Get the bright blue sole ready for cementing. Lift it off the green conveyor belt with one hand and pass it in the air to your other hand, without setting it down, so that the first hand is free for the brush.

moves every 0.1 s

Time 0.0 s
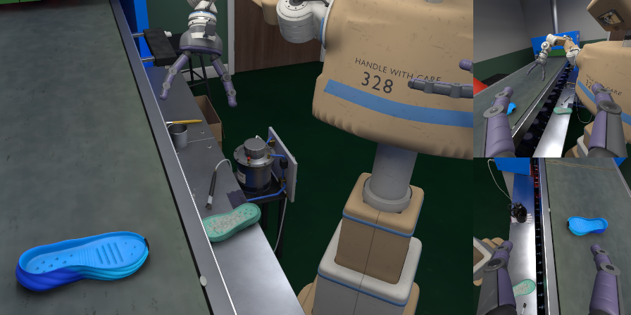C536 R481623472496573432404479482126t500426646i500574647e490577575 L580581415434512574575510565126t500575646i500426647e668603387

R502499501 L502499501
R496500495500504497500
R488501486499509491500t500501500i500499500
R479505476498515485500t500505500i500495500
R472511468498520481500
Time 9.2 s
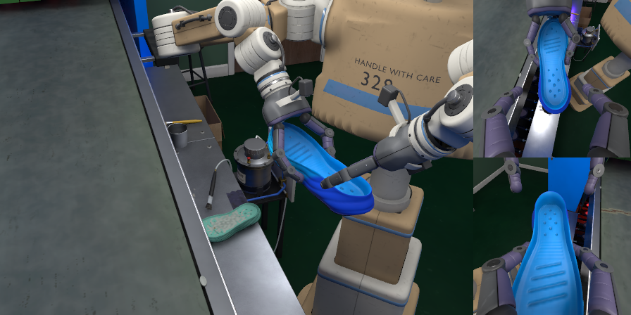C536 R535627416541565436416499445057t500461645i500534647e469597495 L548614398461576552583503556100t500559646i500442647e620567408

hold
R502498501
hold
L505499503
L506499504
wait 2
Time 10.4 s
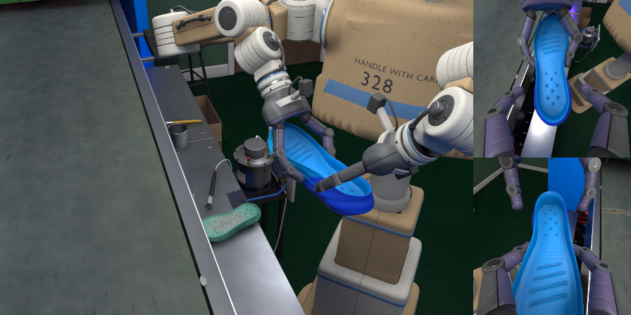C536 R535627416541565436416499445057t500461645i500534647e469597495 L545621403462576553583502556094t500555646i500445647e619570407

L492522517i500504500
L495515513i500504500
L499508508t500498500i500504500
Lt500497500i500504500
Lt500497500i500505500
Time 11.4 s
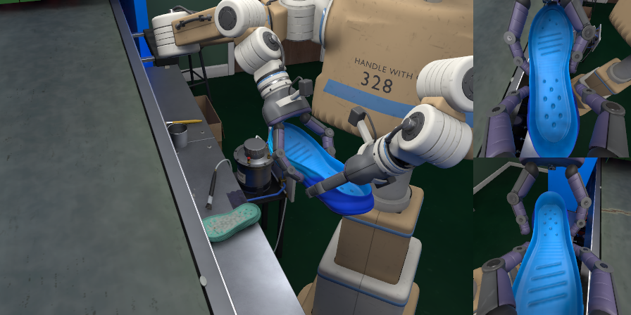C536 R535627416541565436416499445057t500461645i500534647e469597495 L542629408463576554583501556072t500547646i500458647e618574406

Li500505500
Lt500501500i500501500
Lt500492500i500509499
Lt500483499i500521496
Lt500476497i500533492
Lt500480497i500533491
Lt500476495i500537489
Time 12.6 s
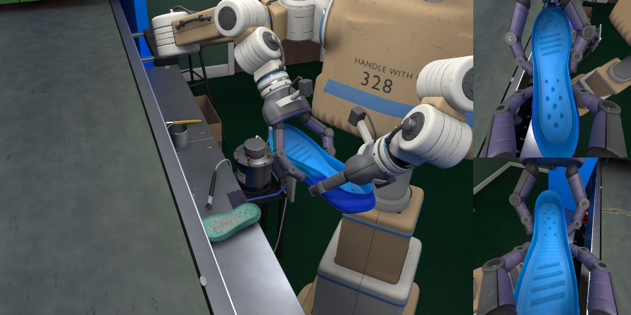C536 R535627416541565436417499445053t500461645i500531646e469597495 L542629408463576553583502556054t500537645i500466646e618574406

Rt500494500i500506500
Rt500492500i500511500
R502499501t500497500
Rt500501500
R502498502t500498500i500507500
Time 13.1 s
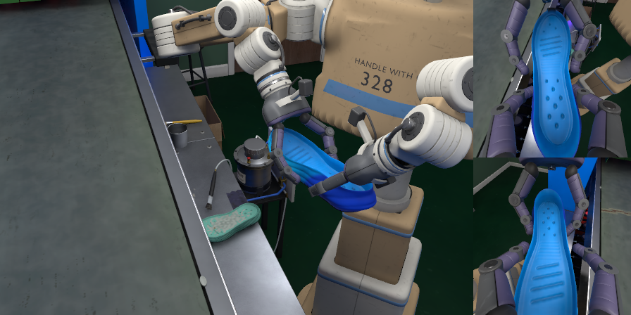C536 R535627416541565436416499445071t500455645i500543646e469597495 L542629408463576553583501556055t500538645i500466646e618574406

R498493506t500485501i500517501
R494487512500499500500t500472500i500528500
R490480520501499500500t500477501i500525500
R486474525501499501500t500488500
R482467528t500495499
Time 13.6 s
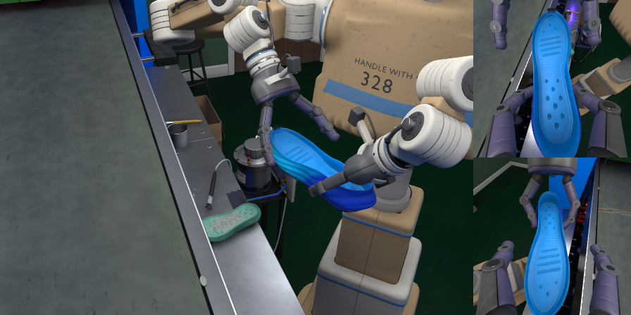C536 R529619425541566437417498444126t500427647i500573647e467593503 L542629408463576553583501556055t500538645i500466646e618574406

R480462530t500497499
R481460530499500500500t500499500
R483461530e499483534
R486463529499500499500e501485532
R489467527499500499500e501490528
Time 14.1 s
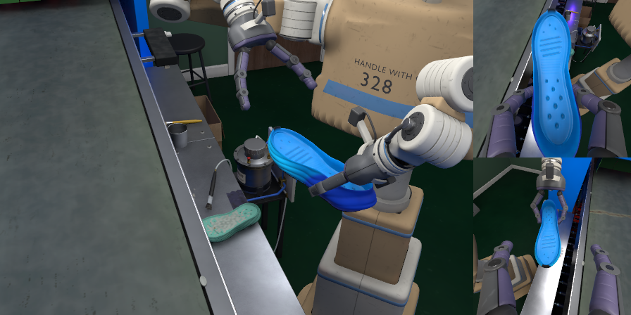C536 R519600440541564435417498445126t500426646i500574647e465585521 L542629408463576553583501556055t500538645i500466646e618574406

R492473523499500499500e502492523
R495481517499500499500e502495518
R499489510e501498510
Re500500503
hold
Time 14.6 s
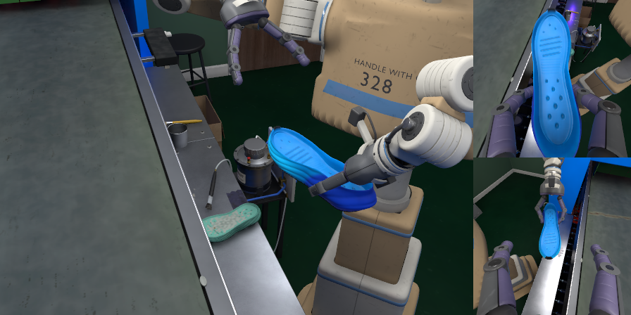C536 R516593446542563434417498445126t500426646i500574647e466582529 L542629408463576553583501556055t500538645i500466646e618574406

hold
hold
hold
R502499500
hold
hold
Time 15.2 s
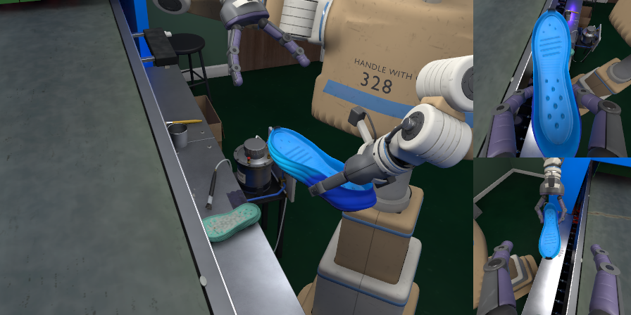C536 R516594445542563435417498445126t500426646i500574647e466582529 L542629408463576553583501556055t500538645i500466646e618574406

hold
hold
hold
hold
hold
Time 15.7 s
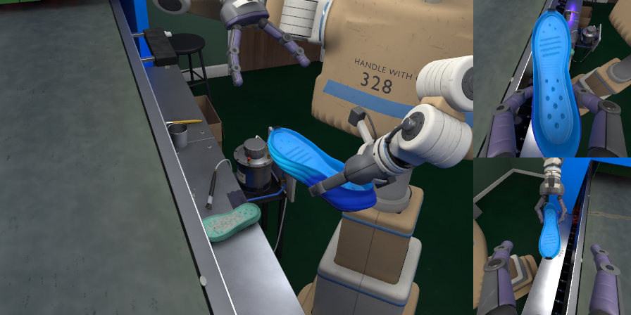C536 R516594445542563435417498445126t500426646i500574647e466582529 L542629408463576553583501556055t500538645i500466646e618574406

hold
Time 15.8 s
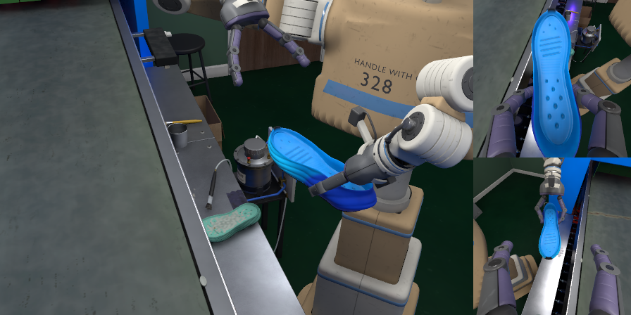C536 R516594445542563435417498445126t500426646i500574647e466582529 L542629408463576553583501556055t500538645i500466646e618574406

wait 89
Lt500478495
hold
hold
hold
hold
hold
hold
hold
hold
hold
hold
hold
hold
hold
hold
hold
hold
hold
hold
hold
hold
hold
hold
hold
hold
hold
hold
hold
hold
hold
hold
hold
hold
hold
hold
hold
hold
hold
hold
hold
hold
hold
hold
hold
hold
hold
hold
hold
hold
hold
hold
hold
hold
hold
hold
hold
done
